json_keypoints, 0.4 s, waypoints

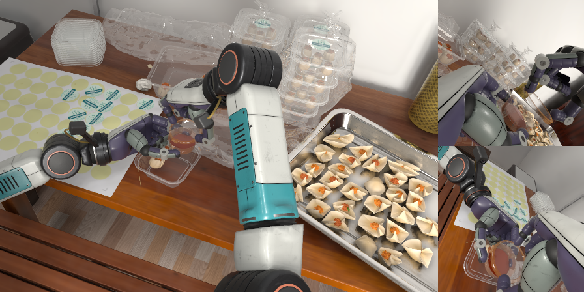R 568 -201 177, 0 0 -100, 35 94 0, 25, tips 15 16 108, 15 79 109, 7 33 73, -8 29 67, -17 31 59. L 572 -187 139, 0 -100 0, -100 0 0, 20, tips 15 -19 122, 14 -75 123, 7 -32 70, -8 -28 65, -17 -31 57. Camera 85 -396 733, 64 17 -75, 33 -94 7
{"right": {"points": [568.4, -201.8, 296.7, 560.3, -222.7, 176.7, 576.3, -180.1, 176.8], "thumb": [15.2, 15.6, 108.2], "index": [15.5, 79.5, 109.0], "middle": [6.6, 32.7, 73.4], "ring": [-7.7, 28.7, 67.1], "little": [-16.6, 30.7, 59.3]}, "left": {"points": [571.9, -66.9, 139.9, 552.4, -186.9, 139.3, 592.1, -186.8, 139.4], "thumb": [14.5, -19.2, 121.6], "index": [14.3, -75.4, 122.8], "middle": [6.6, -32.5, 69.6], "ring": [-7.7, -28.4, 64.5], "little": [-16.9, -30.6, 56.6]}}

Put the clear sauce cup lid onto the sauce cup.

{"right": {"points": [569.2, -194.5, 290.5, 562.0, -213.3, 170.4, 576.5, -174.4, 170.6], "thumb": [15.4, 18.4, 107.7], "index": [15.6, 77.0, 109.0], "middle": [6.6, 32.7, 73.3], "ring": [-7.9, 28.7, 65.3], "little": [-15.9, 30.8, 60.2]}, "left": {"points": [572.0, -66.8, 139.9, 559.8, -186.8, 139.3, 584.7, -186.7, 139.4], "thumb": [16.0, -34.4, 118.5], "index": [16.3, -58.9, 120.7], "middle": [6.6, -32.7, 69.5], "ring": [-7.9, -28.5, 63.0], "little": [-16.4, -30.6, 57.2]}}
